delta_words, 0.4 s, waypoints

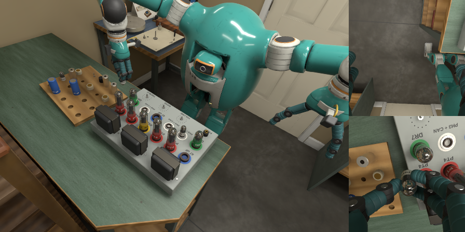R -149 467 625, 1 100 -1, 64 -1 -77, 9, tips 0 -14 144, 12 13 146, -12 11 146. L 376 377 319, 0 100 0, -79 0 61, 126, tips 0 75 145, 12 -74 147, -12 -74 147. Base. Camera 650, 8 73 68, 99 -11 0

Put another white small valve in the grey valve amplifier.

R right 123 up 22 near 83 tipnear 1 ccw 8 tipright 1 close 9t500516492i500484493m500487494 L right 0 B500500500
